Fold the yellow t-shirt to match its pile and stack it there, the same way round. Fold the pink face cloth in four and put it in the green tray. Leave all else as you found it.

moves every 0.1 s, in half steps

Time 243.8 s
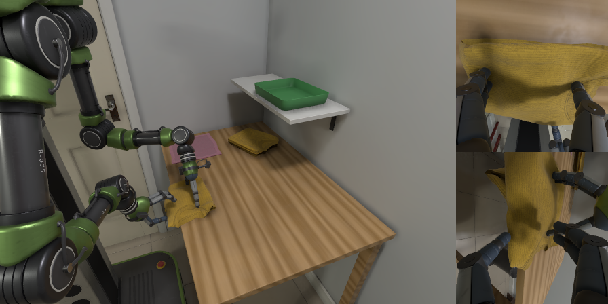C532 R439661414566554553542416534070t500456645i512542647m488543647e418591309 L461663439500600500533500405126t500575646i512426647m488426647e370605463

R477522488506500493500
R479526487507500490500 Lt500499500
R484530489509500490500
R490534493509500490500 L496502500t500500501
R501534497509500490500 L490502498i500501500m500499500
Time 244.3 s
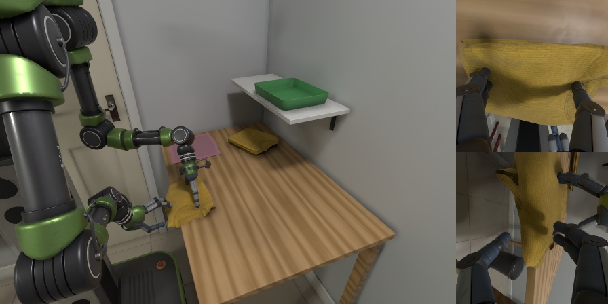C532 R436667412569546556536411529070t500456645i512542647m488543647e429591311 L461663439500600500533500405126t500575646i512426647m488426647e370605463

R511526504507500490500 L482500495
R518516507506500493500 L478502494t500499500
R525508513505500496500 L481502495m500501500
R529502516
R530500519
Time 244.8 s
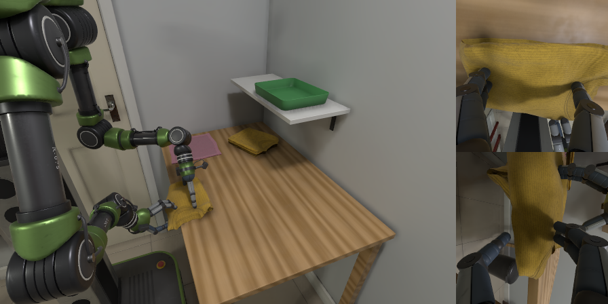C532 R441670414571541558532409526070t500456645i512542647m488543647e425592312 L458663438500600500533500405126t500575646i512426647m488426647e367604464

R528500518 Lt500499500
R524500516
R518500512499500498500
hold
hold
